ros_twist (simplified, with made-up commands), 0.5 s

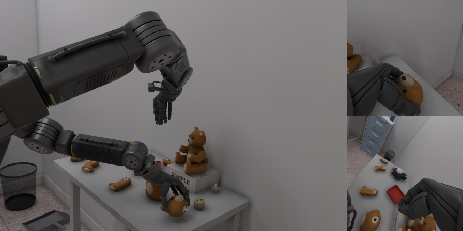R 612 -10 279, 0 0 -100, 35 94 0, 0, tips 12 35 104, 18 43 105, 4 41 105, -10 42 102, -24 44 92. L 576 -153 49, -6 -46 -88, -98 19 -3, 62, tips 14 -3 105, 17 -77 106, 2 -79 105, -11 -74 102, -23 -75 92. Base. Camera -47 -769 562, 67 70 -25, 73 -68 6

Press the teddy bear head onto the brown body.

right_twist: {linear: {x: 0.000, y: -0.001, z: -0.092}, angular: {x: 0.00, y: 0.00, z: 0.00}}
right_gripper: {position: 0.000}
right_thumb: {thumb_x: 0.000, thumb_y: 0.000, thumb_z: 0.000}
right_index: {index_x: 0.000, index_y: 0.000, index_z: 0.000}
right_middle: {middle_x: 0.000, middle_y: 0.000, middle_z: 0.000}
right_ring: {ring_x: 0.000, ring_y: 0.000, ring_z: 0.000}
right_little: {little_x: 0.000, little_y: 0.000, little_z: 0.000}
left_twist: {linear: {x: -0.006, y: 0.040, z: 0.111}, angular: {x: 0.60, y: -0.70, z: -0.66}}
left_gripper: {position: 0.047}
left_thumb: {thumb_x: 0.000, thumb_y: 0.000, thumb_z: 0.000}
left_index: {index_x: 0.000, index_y: 0.000, index_z: 0.000}
left_middle: {middle_x: 0.000, middle_y: 0.000, middle_z: 0.000}
left_ring: {ring_x: 0.000, ring_y: 0.000, ring_z: 0.000}
left_little: {little_x: 0.000, little_y: 0.000, little_z: 0.000}
cmd_vel: {linear: {x: 0.000, y: 0.000}, angular: {z: 0.000}}
